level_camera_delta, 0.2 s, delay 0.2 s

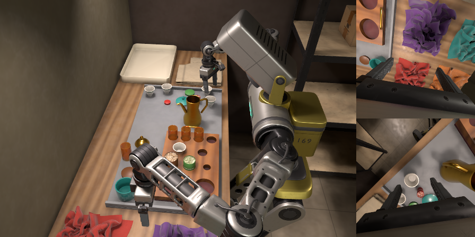R 165 916 1329, 13 99 -9, -57 -1 -82, 74. L -89 810 554, 0 100 0, -10 0 -99, 110. Base. Camera 1063, 0 65 76, 100 0 0

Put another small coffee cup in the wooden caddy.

R505560522501502500500 L500500500 B500500500
